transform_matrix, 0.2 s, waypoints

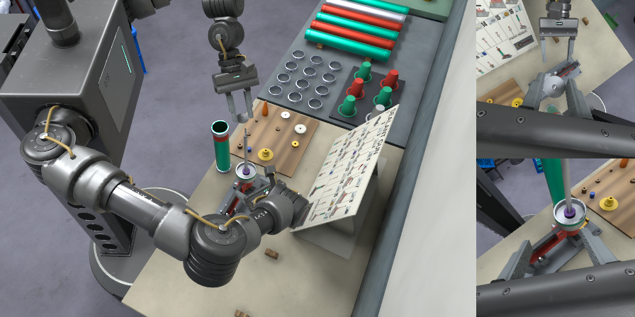R 466 -121 155, -46 65 -60, 82 57 0, 76. L 439 -15 351, 19 -54 -82, -94 -34 0, 33. Base. Camera 472 -694 1109, -4 58 -82, 100 4 -2
right matrix: -0.343 0.821 -0.456 0.466 0.496 0.571 0.655 -0.121 0.798 -0.001 -0.603 0.155; gripper: 0.076
left matrix: 0.276 -0.941 0.194 0.439 -0.769 -0.337 -0.543 -0.015 0.577 0.001 -0.817 0.351; gripper: 0.033
base: 0.000 0.000 0.000

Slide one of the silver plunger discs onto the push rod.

right matrix: -0.343 0.821 -0.456 0.465 0.495 0.571 0.655 -0.121 0.798 -0.001 -0.603 0.154
left matrix: 0.277 -0.941 0.196 0.445 -0.768 -0.340 -0.543 -0.031 0.577 0.000 -0.817 0.348; gripper: 0.027
